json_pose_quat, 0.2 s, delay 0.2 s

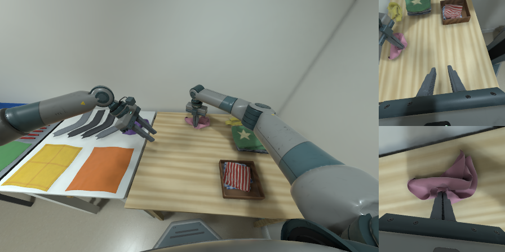R 745 -123 15, 0 0 -100, -50 -86 0, 3. L 538 127 180, -9 -52 -85, -99 14 2, 36. Base. Camera 135 -8 660, 68 -8 -73, -11 -99 0
{"right": {"position": [0.745, -0.123, 0.015], "rotation": [0.000, -0.965, 0.261, 0.001], "gripper": 0.003}, "left": {"position": [0.538, 0.127, 0.180], "rotation": [0.214, 0.632, -0.725, 0.173], "gripper": 0.036}, "base": [0.000, 0.000, 0.000]}

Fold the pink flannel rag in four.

{"right": {"position": [0.744, -0.123, 0.019], "rotation": [-0.001, -0.967, 0.256, 0.002]}, "left": {"position": [0.539, 0.127, 0.180]}, "base": [0.000, 0.000, 0.001]}
